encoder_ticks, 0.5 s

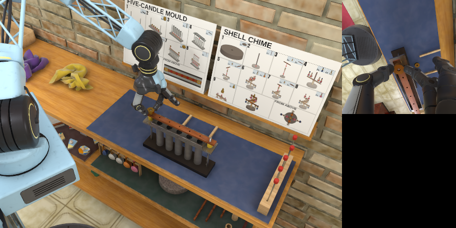R joints -69 60 -74 130 -104 -59 126, 552 98 206, 1 0 -100, 100 1 1, 22, tips 0 -24 175, 30 95 177, 0 21 178, -30 103 173. Torso joints 594. Camera 79 -702 1078, 42 58 -70, 82 -57 1
1266,2736,1210,3528,869,1377,3480,22,0,-24,175,30,95,177,0,21,178,-30,103,173,594

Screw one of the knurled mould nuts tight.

1271,2729,1216,3527,857,1385,3407,24,0,-25,175,30,95,176,0,22,178,-30,104,173,594
